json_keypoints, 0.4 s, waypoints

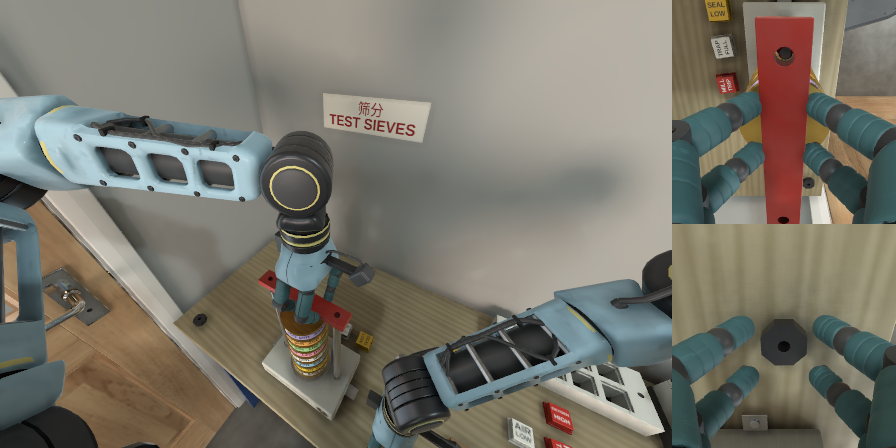R 256 -50 31, 0 0 -100, -97 26 0, 34, tips 19 -25 131, 19 25 131, -19 25 131, -19 -25 131. L 331 114 285, 0 2 -100, -96 28 0, 23, tips 18 19 130, 19 -20 130, -19 -19 131, -19 19 130. Base. Camera 137 23 602, 77 20 -61, 25 -97 0
{"right": {"points": [256.1, -49.5, 150.8, 281.9, -56.4, 30.8, 229.7, -42.6, 30.9], "thumb": [18.7, -25.2, 130.9], "index": [18.6, 25.1, 131.0], "middle": [-18.6, 24.7, 130.8], "ring": [-18.6, -25.0, 131.1]}, "left": {"points": [330.4, 112.1, 404.8, 310.1, 119.9, 284.9, 351.4, 108.1, 284.8], "thumb": [18.5, 19.4, 130.0], "index": [18.6, -19.7, 130.4], "middle": [-18.6, -19.5, 130.5], "ring": [-18.6, 19.5, 130.3]}, "base": [0.0, 0.0, 0.000]}

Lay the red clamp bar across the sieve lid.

{"right": {"points": [255.2, -49.7, 135.3, 281.3, -56.4, 15.3, 229.0, -42.5, 15.4], "index": [18.6, 25.2, 130.9], "middle": [-18.6, 24.8, 130.8], "ring": [-18.6, -25.1, 131.1]}, "left": {"points": [329.1, 112.0, 388.2, 316.0, 117.6, 268.3, 343.0, 109.9, 268.2], "thumb": [18.5, 11.4, 127.7], "index": [18.6, -6.6, 125.4], "middle": [-18.6, -5.1, 125.5], "ring": [-18.6, 4.7, 124.5]}, "base": [0.1, 0.2, 0.000]}
